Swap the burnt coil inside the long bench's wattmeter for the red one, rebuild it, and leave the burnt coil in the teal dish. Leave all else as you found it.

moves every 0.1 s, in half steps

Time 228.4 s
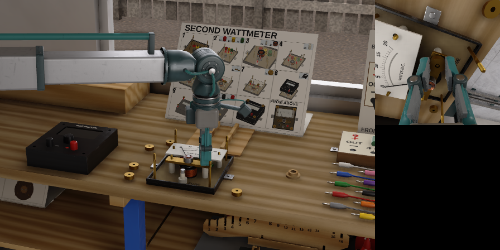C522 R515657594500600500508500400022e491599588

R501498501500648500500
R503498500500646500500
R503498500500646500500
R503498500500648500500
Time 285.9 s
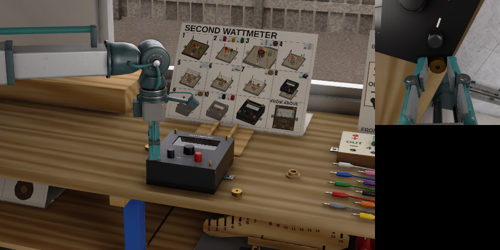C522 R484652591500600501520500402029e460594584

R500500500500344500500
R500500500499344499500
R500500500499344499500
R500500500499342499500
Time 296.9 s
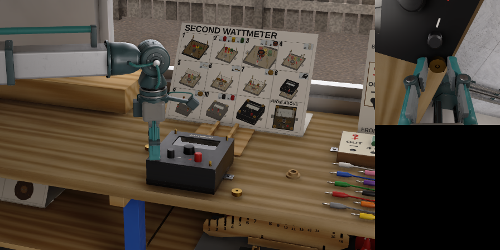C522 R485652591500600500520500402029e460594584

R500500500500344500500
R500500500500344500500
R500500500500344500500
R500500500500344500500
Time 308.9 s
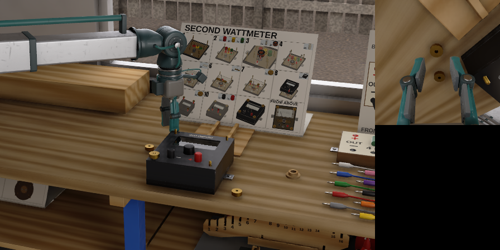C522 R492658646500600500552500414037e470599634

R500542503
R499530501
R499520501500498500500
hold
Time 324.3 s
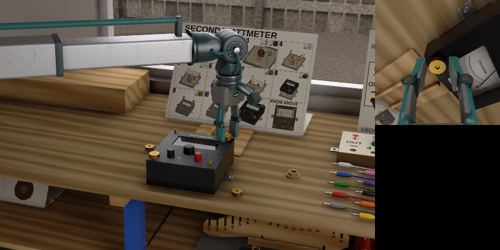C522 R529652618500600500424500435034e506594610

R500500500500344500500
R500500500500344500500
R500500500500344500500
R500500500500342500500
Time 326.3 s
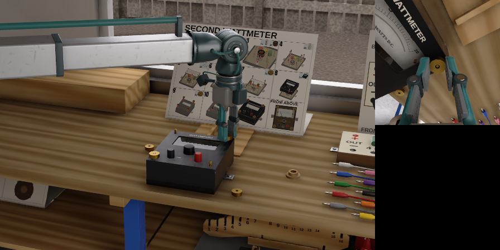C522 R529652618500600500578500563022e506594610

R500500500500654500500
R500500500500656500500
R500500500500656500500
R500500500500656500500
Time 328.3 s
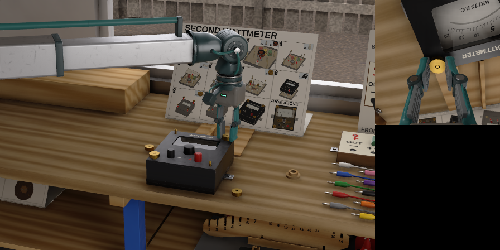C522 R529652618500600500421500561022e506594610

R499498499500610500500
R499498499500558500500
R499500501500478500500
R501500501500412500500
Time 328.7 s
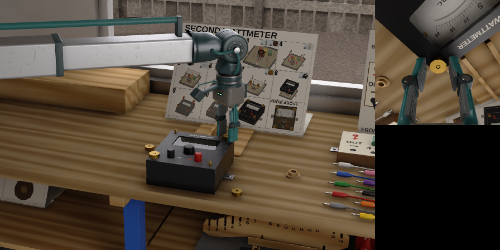C522 R529652618500600500439500579033e506594610

R500500500500368500500
R500500500500350500500
R500500500500344500500
R500500500500344500500
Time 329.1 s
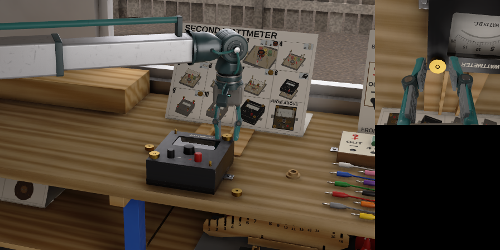C522 R529651618500600500400500507033e506594610

R500500500500344500500
R500500500500344500500
R500500500500344500500
R500500500500344500500
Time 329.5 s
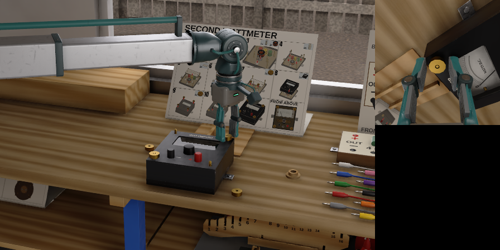C522 R529651618500600500424500435033e506594610

R500500500500344500500
R500500500500344500500
R500500500500344500500
R500500500500344500500
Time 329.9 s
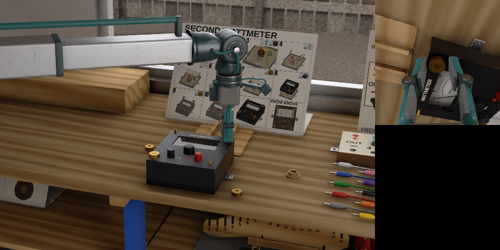C522 R529651618500600500515500401033e505594610

R500500500500342500500
R500500500500342500500
R500500500500344500500
R500500500500344500500
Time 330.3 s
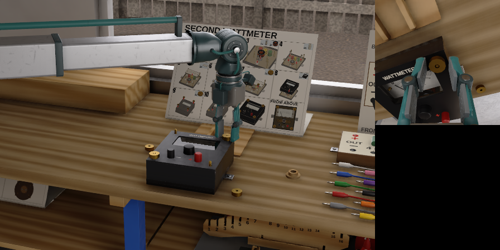C522 R529651618500600500581500441033e505594610

R500500500500344500500
R500500500500344500500
R500500500500344500500
R500500500500344500500
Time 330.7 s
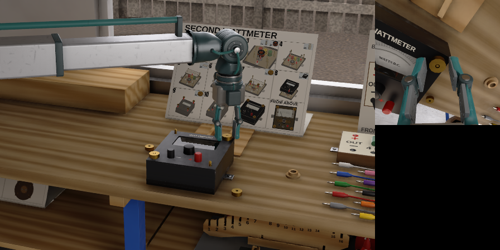C522 R529651618500600500593500536033e506594610

R500500500500344500500
R500500500500344500500
R500500500500344500500
R500500500500352500480
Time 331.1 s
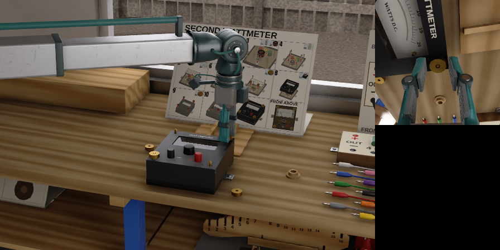C522 R529651618500600500540500591033e506594610

R500500500500392500500
hold
hold
hold
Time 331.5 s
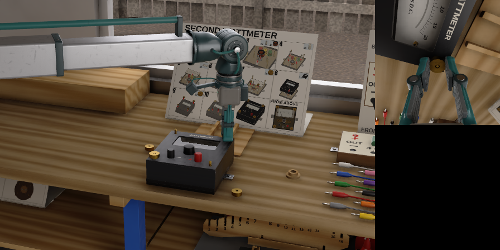C522 R529651618500600500494500600023e506594610

hold
hold
hold
R500500500500548500500
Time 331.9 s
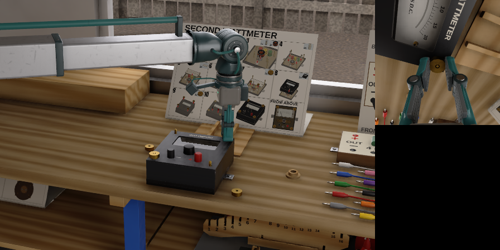C522 R529651618500600500494500600022e506594610

R500500500500598500500
R500500500500636500500
R500500500500648500500
R500500500500652500500
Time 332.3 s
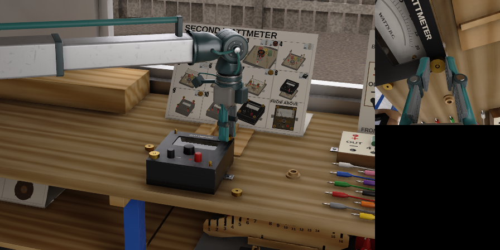C522 R529652618500600500563500578022e506594610

R500500500500654500500
R500500500500654500500
R500500500500654500500
R500500500500654500500
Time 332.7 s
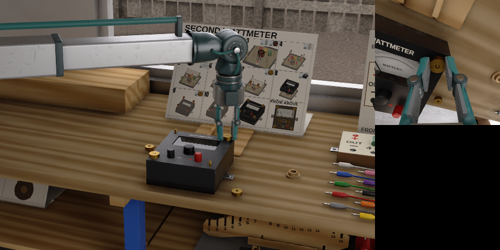C522 R529652618500600500600500500022e506594610

R500500500500654500500
R500500500500652500500
R500500500500652500500
R500500500500652500500
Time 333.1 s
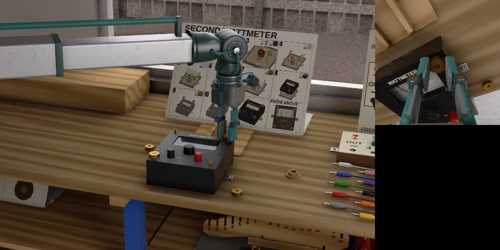C522 R529652618500600500564500424022e505594610

R500500500500654500500
R500500500500654500500
R500500500500654500500
R500500500500654500500
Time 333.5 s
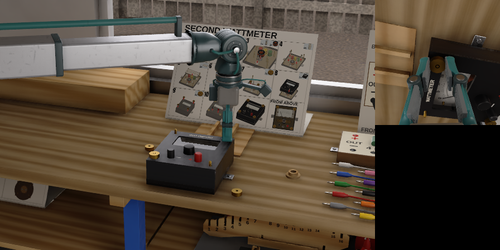C522 R529652618500600500483500401022e505594610

R500500500500656500500
R500500500500656500500
R500500500500658500500
R500500500500658500500
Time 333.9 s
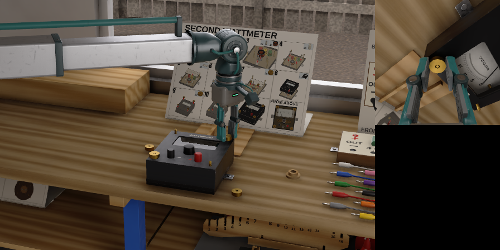C522 R529652618500600500419500441024e505594610

R500500500500648500500
R500500500500608500500
hold
hold
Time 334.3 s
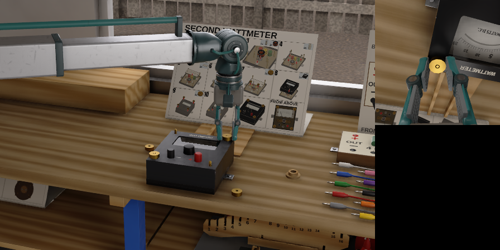C522 R529652618500600500400500504024e506594611

hold
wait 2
R500498500500502500510
hold
hold
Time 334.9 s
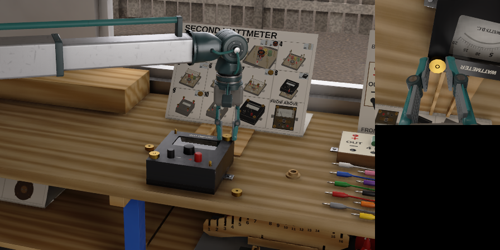C522 R529652618500600500400500506024e506594610

hold
hold
hold
R500494500500478500500
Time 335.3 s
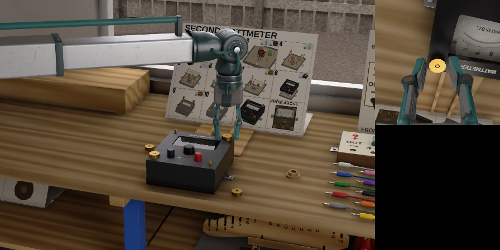C522 R529651618500600500400500507034e506594611

R500480500500440500500
R490464504500406500500
R472446511500386500500
R437446524500380500500
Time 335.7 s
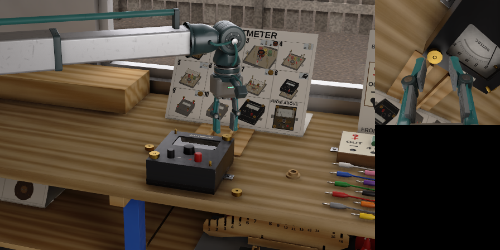C522 R527645619500600500410500457034e504590611

R399460539500378500500
R369482551500376500503
R355500560500376500500
R352516560500376500500
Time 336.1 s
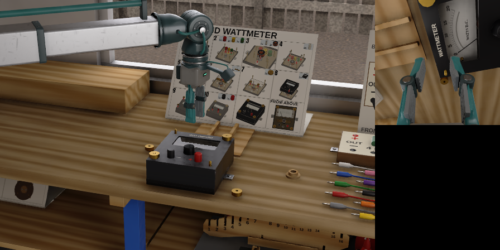C522 R506642627501600500460500408037e485586617

R353534561500378503500
R363556554500378503500
R382582547499378501500
R412596535500376500500
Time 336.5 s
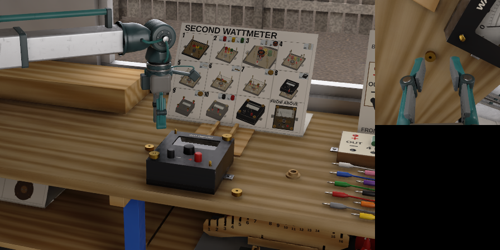C522 R484652636500600500529499404037e463593625

R446594522500376500500
R472572511501398501500
R490542504501436501500
hold
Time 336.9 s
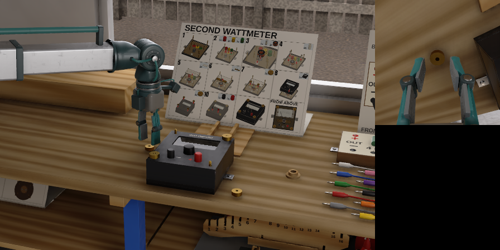C522 R479663638500600500574500432037e456604627

R500504500500492500500
hold
hold
R500510500
R500520500
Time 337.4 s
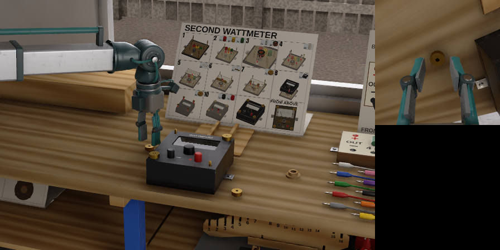C522 R479664638500600500575500434037e456605627

R500528500
R501526499
R500518500
hold
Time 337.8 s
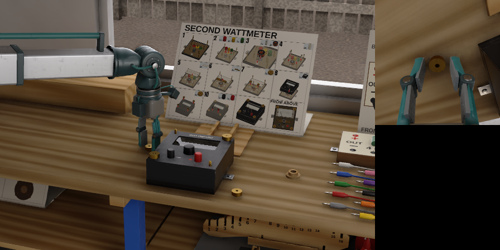C522 R479668638500600500575500434037e456609627

hold
R500500500500500500476
hold
hold
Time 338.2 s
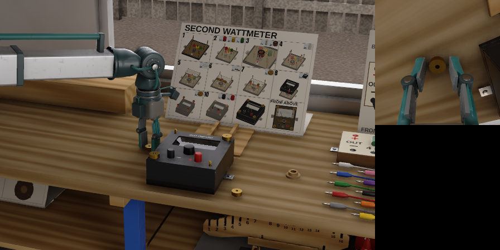C522 R479668638500600500575500434031e456609627

hold
hold
hold
hold
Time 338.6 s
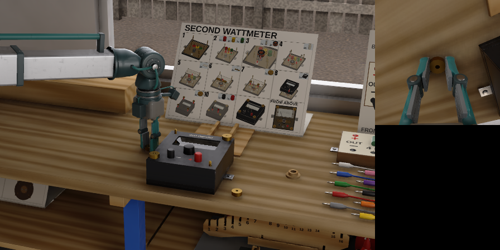C522 R479668638500600500575500434022e457609627

hold
R500488500500454500500
R501472499500408500500
R503454497500372500500
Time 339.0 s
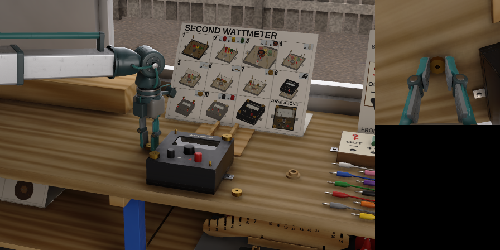C522 R479668638500600500582500443022e457608627

R509440494500360500500
R519428490500358500500
R530420485500356500500
R544426477500356500500
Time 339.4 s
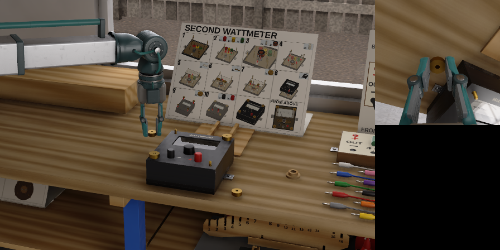C522 R481656636500600500596500528022e459598625

R556436471500356500500
R561456466500356500500
R561472466500356500500
R554486470500356500500
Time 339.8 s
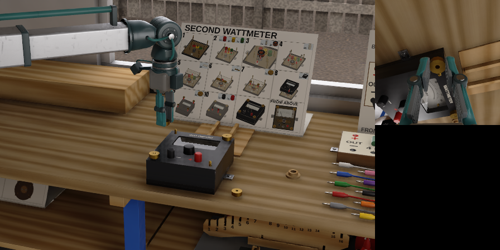C522 R491647631500600500545500590022e468590621

R543494478500364500500
R526504486500402500500
R513510493500446500500
hold
